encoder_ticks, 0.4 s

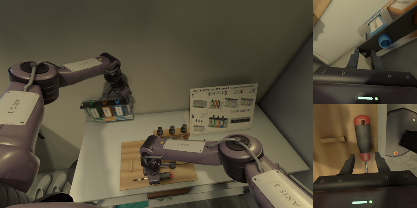R joints 64 -13 -119 64 -62 -16 58, 344 93 35, 3 -6 -100, -92 -38 0, 50. L joints 87 38 -113 51 -57 14 87, 651 359 209, 19 -8 -98, 37 93 0, 28. Torso joints 920. Base. Head 16 47. Camera 134 26 810, 65 19 -73, 28 -96 0
2771,1899,698,2775,1337,1864,2710,50,3042,2480,767,2632,1400,2208,3042,28,920,0,0,2048,2230,2582

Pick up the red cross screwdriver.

2761,1892,691,2753,1346,1867,2698,6,3042,2479,767,2631,1400,2208,3041,28,920,0,0,2048,2230,2582
